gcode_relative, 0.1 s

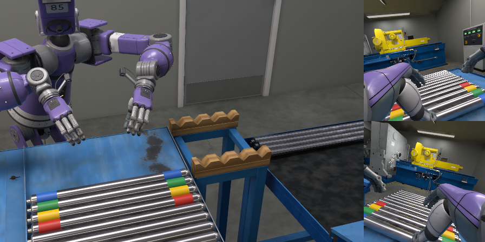R 496 -280 1125, 50 17 -85, 77 -54 35, 68, tips 15 5 125, 21 88 125, 4 89 125, -12 89 122. L 583 -152 1125, -2 -56 -83, -77 53 -34, 68, tips 15 -5 124, 21 -88 126, 4 -88 125, -13 -89 122. Base. Camera 1424 -1000 1843, -52 69 -50, 79 61 2

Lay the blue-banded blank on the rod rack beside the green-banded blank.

T1 G91 G1 X0.0 Y0.0 Z0.0 A0.0 B0.0 C0.0 S69.5
T2 G91 G1 X0.0 Y0.0 Z0.0 A0.0 B0.0 C0.0 S69.8
